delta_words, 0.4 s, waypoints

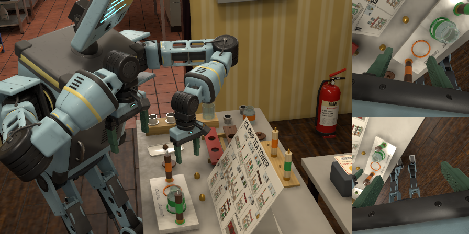R -157 621 1027, 0 100 0, -61 0 -80, 110. L -7 876 1308, 0 100 0, -81 0 -58, 66. Base. Camera 1055, -3 48 88, 100 6 0

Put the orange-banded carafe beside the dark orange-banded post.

R right 0 L right 74 up 8 away 132 ccw 19
